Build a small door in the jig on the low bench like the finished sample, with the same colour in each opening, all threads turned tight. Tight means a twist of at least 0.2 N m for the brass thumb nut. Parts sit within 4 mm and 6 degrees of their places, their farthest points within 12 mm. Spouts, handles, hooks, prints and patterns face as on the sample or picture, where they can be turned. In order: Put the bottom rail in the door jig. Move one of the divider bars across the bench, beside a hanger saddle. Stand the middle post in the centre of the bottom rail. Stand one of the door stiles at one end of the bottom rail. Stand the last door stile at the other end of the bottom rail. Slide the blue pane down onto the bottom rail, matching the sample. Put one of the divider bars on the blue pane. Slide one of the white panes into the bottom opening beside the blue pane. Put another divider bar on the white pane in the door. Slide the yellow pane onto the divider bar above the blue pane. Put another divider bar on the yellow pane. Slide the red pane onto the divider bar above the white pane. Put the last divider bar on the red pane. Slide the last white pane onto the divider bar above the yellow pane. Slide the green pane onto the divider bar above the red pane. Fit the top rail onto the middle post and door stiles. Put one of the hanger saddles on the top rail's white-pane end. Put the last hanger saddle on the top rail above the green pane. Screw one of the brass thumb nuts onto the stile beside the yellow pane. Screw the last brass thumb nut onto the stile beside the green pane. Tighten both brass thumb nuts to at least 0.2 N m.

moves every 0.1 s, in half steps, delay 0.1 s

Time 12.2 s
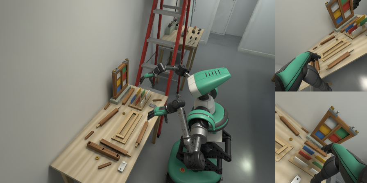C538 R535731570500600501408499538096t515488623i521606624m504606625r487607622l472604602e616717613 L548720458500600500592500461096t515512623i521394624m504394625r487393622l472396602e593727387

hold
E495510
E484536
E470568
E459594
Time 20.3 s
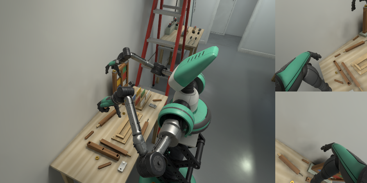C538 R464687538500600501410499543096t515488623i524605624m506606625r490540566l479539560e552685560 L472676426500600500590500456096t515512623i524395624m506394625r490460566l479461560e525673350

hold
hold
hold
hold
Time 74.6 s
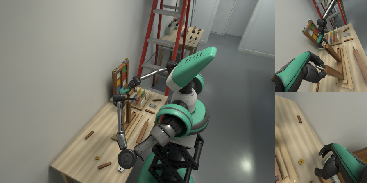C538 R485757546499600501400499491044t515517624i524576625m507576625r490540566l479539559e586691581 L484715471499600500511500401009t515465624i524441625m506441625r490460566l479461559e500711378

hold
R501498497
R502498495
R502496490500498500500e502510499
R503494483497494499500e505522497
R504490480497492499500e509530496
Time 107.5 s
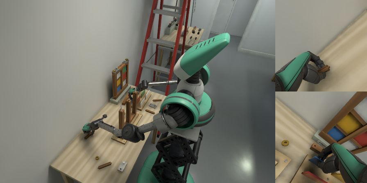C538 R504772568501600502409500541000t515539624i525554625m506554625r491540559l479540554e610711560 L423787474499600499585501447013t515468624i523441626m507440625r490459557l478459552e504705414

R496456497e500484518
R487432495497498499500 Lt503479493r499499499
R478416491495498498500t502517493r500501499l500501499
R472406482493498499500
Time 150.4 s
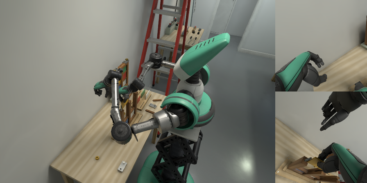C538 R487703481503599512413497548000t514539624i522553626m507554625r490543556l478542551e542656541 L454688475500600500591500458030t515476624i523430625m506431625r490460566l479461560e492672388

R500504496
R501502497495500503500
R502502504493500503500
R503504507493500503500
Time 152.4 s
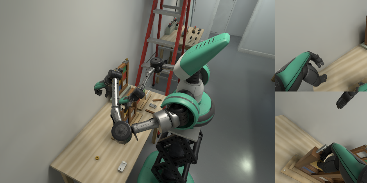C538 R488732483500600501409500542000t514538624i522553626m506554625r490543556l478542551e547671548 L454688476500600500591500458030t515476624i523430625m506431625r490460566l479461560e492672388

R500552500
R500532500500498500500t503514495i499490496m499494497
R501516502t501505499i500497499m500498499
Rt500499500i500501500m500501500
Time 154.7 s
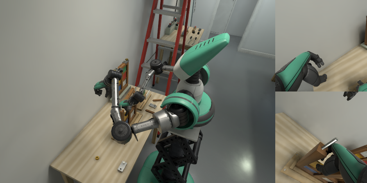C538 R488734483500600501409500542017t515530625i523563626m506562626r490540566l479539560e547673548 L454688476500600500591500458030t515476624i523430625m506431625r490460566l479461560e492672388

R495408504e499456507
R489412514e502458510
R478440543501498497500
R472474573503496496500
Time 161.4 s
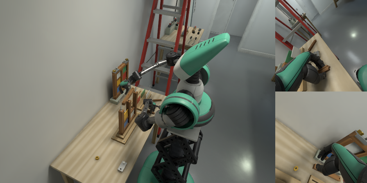C538 R485737546500600500409500542017t515530625i523563626m506562626r490540566l479539560e581669576 L547788540498600499457498410013t515469624i523441625m506441625r490460563l479461557e523712442

hold
Lr500500497l500500498
R503500501501500502500 L500500500r500499497l500500498
R521508503504500505500 L501482497
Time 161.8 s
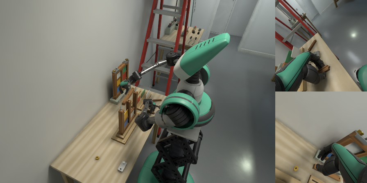C538 R485737546500600500409500542017t515530625i523563626m506562626r490540566l479539560e581669577 L547788540498600499457498410013t515469624i523441625m506441625r490460560l479460554e523712442

R546518505505498506500 L505458496499496498500
R570530511507498510500e562504519 L510436484496486495500r500499498l500499498
R583540521509498514500 L516424473494476492500
R580552533506498508500 L519420465492470488500
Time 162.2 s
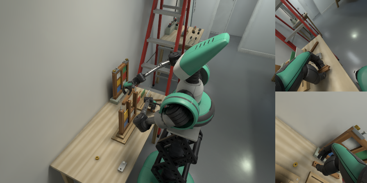C538 R494741548495600504409494541017t515530625i523563626m506563626r490540566l479539560e589670579 L549780539500600498461498408013t515469624i523441625m506441625r490459558l479460553e520711439

R567560548 L519418465490466487500r500499499l500499499e480498467
R552566555497500495500 L514418465490466489500
R544568555493502490500 L508418465492466488500
R533556542490504489500 L503420463492466488500
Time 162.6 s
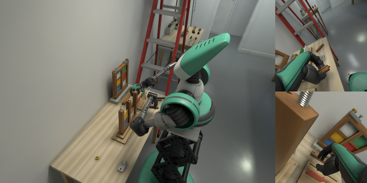C538 R510755559493600505409492540017t515530625i523563626m506563626r490540566l479539560e605673581 L553760530511599494487495401013t515469624i523441625m506441625r490458556l478459551e514711430

R524538528491504491500 L498420463493466490500
R512518512495502494500 L492420464496464491500
L487424464496464491500
L481426465497466493500
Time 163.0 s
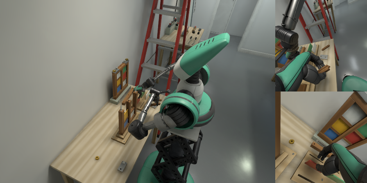C538 R515763564499600500409499542017t515530625i523563626m506563626r490540566l479539560e606673581 L553745524519598495510493401013t515469624i523441625m506441625r490458556l478459551e513712425

L475428465497464495500e484490485
R500500500 L466430465497464495500
L460434466498464496500
L452438465500464500500
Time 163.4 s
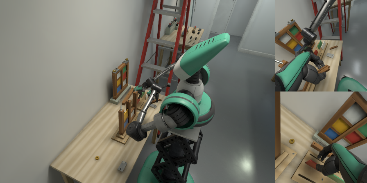C538 R515763564499600500409499542017t515530625i523563626m506563626r490540566l479539560e606673581 L548729516524597500536491407013t515469624i523441625m506441625r490458556l478459551e510710422

L445442464499464503500
L437448461497464504500
L431454462496464506500
L422462462495466509500
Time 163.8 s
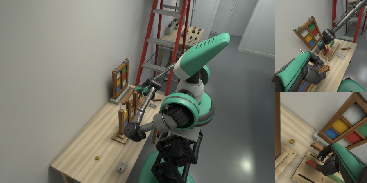C538 R515763564499600500409499542017t515530625i523563626m506563626r490540566l479539560e606673581 L534715507522597507563492422013t515469624i523441625m506441625r490458556l478459551e506707417

L415468461494466510500
L411478458492466511500
L409486457491468513500
L407494458489472514500
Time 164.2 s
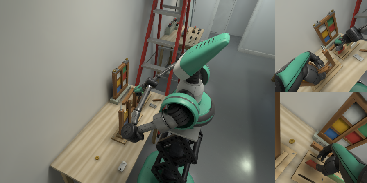C538 R515763564499600500409499542017t515530625i523563626m506563626r490540566l479539560e606673581 L516709499512599508581495441013t515469624i523441625m506441625r490458556l478459551e502703411

L408500460489474514500m500510495r499499499e481474465
L417506464491476513500
L431512471492480511500
L456522486494490507500
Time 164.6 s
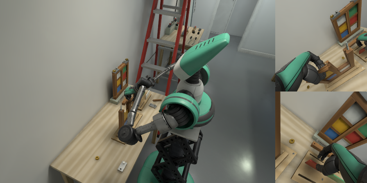C538 R515763564499600500409499542017t515530625i523563626m506563626r490540566l479539560e606673581 L496709490502600502591499458013t515469624i523441625m507441625r490457556l478458551e500699404

L478526500497496504500
L495518503
hold
L500500500
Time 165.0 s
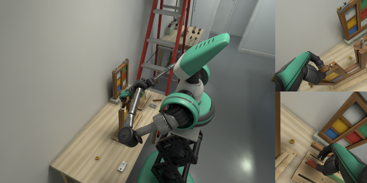C538 R515763564499600500409499542017t515530625i523563626m506563626r490540566l479539560e606673581 L492713489500600500592500461013t515469624i523441625m507441625r490457556l478458551e500699402

hold
hold
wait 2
R501512497502498499500 L499498498506500495500
R503526496 L496496497514500491500
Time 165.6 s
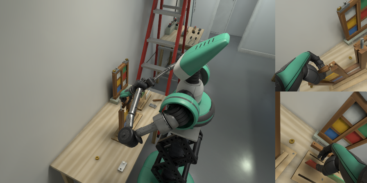C538 R515764564500600501409499542017t515530625i523563626m506563626r490540566l479539560e606673581 L492713489501600502592500461013t515469624i523441625m507441625r490457556l478458551e500699401

R501532497e483508497 L496502497512500492500
R500532500 L499510498
R500532500 L500512500
R502530499t500504500i500496500m500497500 L500510500
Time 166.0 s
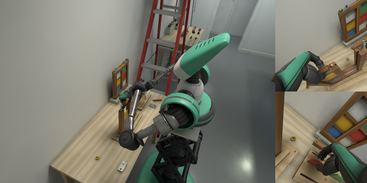C538 R515771563500600501409500541017t515530625i523563626m506563626r490540566l479539560e603676580 L491715489504600507592499461013t515469624i523441625m507441625r490457556l478458551e502701398

R500516500t500506500i500494500m500494500 L499506498
Rt500506500i500494500 L499504498498500501500
Rt500506500i500494500m500494500 L499504498495500503500
Rt500505500i500494500m500494500 L500506500493500503500
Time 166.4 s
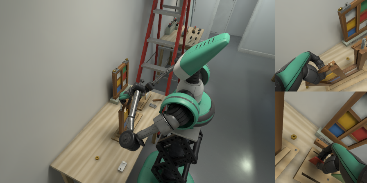C538 R515773563500600501409499541006t515536625i524557626m506557626r490540566l479539560e602677580 L491716489504600506592499461013t515469624i523441625m507441625r490457556l478458551e502701398

Rt500505500i500494500m500494500 L501508502493500503500
Rt500505498i500497498m500498498 L502508504493500503500
Rt501514495i498495497m499496497r500500498l500500498 L504508503493500503500
Rt502521491i498492496m499493495r500500497l501500497 L501506502
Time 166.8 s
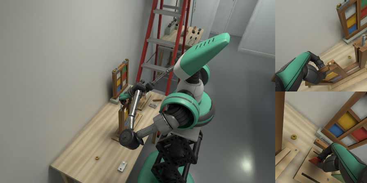C538 R515773563500600501409499541001t515538625i524554626m506554625r490540565l479539559e602677580 L491718489501600500592499461013t515469624i523441625m507441625r490457556l478458551e501701401

Rt502521491i498490496m499491495 L500504500
Ri498489496m499490495r500500497l501501497
Rt502519492r500500497
Rl500500498
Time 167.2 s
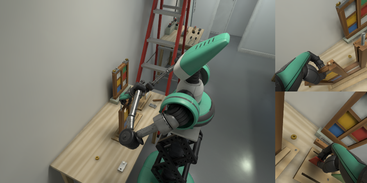C538 R515773563500600501409499541000t515539624i525554626m506554625r490540562l479540556e602677580 L491719489501600499592499461013t515469624i523441625m507441625r490457556l478458551e502701401

Rr500500497l500500498
hold
Rr500501497l500501498
hold
L500504500
Rt503520492i497489495r500501499l500501498 L500524500501502502500
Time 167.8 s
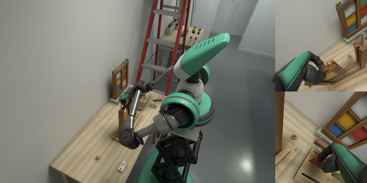C538 R515773563500600501409499541000t515539624i524554626m505554625r490541558l479541553e602677580 L491719489501600499592499461013t515469624i523441625m507441625r490457556l478458551e502701401

L502546499499506503500
L502560499
Rr499501499 L501562502
L500550500e508508485
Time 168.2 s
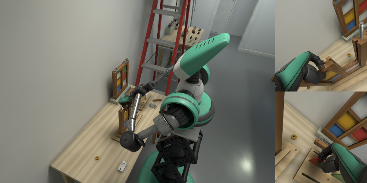C538 R515773563500600501409499541000t515539624i524553625m505554625r490541557l478542551e602677580 L491727489500600499591500459013t516469624i523441625m507441625r490457556l478458551e504703398

L500534500t502485496i499507498m499507497
L500516500t501495499i500503499m500503499
Lt500501500i500499500m500499500
Lt500501500i500499500
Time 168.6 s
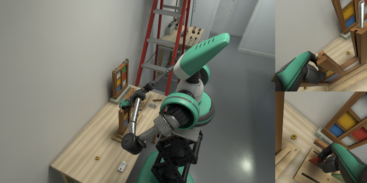C538 R515773563500600501409499541000t515539624i524553625m505554625r490542556l478542551e602677580 L491736489500600499591500459014t516470625i523441625m507441625r490457556l478458551e505705396

Lt500501500i500498500m500498500
Lt500502500i500497500m500497500
Lt500505500i500493500m500493500r500501501l500501501
Lt499506499i500492500m500492500r500501502
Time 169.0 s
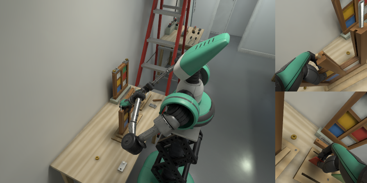C538 R515773563500600501409499541000t515539624i524553625m505554625r490542556l478542551e602677580 L491736489500600499591500459021t516473625i523437625m507437625r490457556l478459551e505705396

Lt499503499r500502506l500501504
Lr500501504l501501504
Lt500499500l501501506
Lr501502504
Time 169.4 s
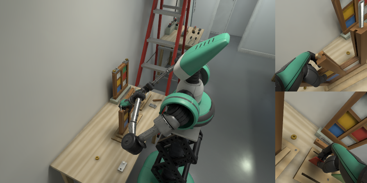C538 R515773563500600501409499541000t515539624i524553625m505554625r490542556l478542551e602677580 L491736489500600499591500459030t515476624i524431625m507431625r490459561l478460555e505705396

Ll501501504
Lr500501503l500500502
Lr500500502
R500496500 L500496500l500500501
R500478500 L500476500r500499501
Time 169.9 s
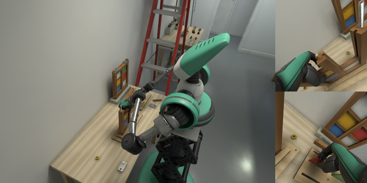C538 R515773563500600501409499541000t515539624i524553625m505554625r490542556l478542551e602677580 L491736489500600499591500459030t515475624i524431625m507431625r490461565l478461559e505705396

R498454496 L500452500r500499501
R494430483500502500500 L502428499
R487416468 L495418498502500499500t500504500i500497500m499497500
R484408461500502500500i497488495r500501499 L463448502508500498500t500509500i500491500m499491500
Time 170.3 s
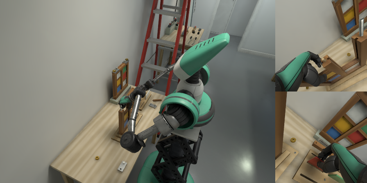C538 R514764562499600501409499542000t515539624i524553625m505554625r490542556l478542551e605674581 L491726489500600499591500459030t515475624i524431625m507431625r490460566l479461560e503703398

R481406460502502499500e491472504 L430490507512500497500t500509500i500491500m500491500e493484477
R479406457502502499500e485470505 L410520503515500495500
R480404454501502502500e478472501 L405536496518500496500
R483406455 L414550477520500495500
